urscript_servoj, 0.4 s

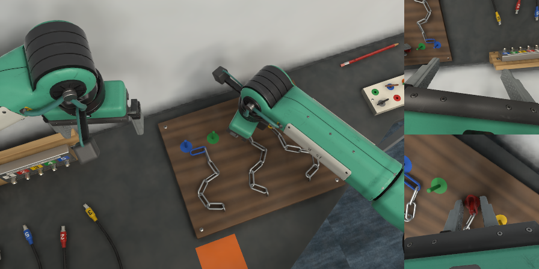R joints 82 47 -86 90 -93 78 -15, 663 -261 18, 9 14 -99, 85 -53 1, 30. L joints 97 14 -73 86 -84 109 -106, 578 -6 246, 0 0 -100, 0 100 0, 110. Torso joints 536. Camera 327 -156 848, 36 -2 -93, -6 -100 0
servoj([1.4386, 0.8177, -1.5092, 1.5729, -1.6257, 1.3668, -0.2654]) # right
rq_move(185) # right
servoj([1.6987, 0.2363, -1.2739, 1.4973, -1.4679, 1.9044, -1.8446]) # left
rq_move(0) # left
set_torso([0.536])

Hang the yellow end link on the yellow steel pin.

servoj([1.4816, 0.8173, -1.4802, 1.5562, -1.5626, 1.4369, -0.4564]) # right
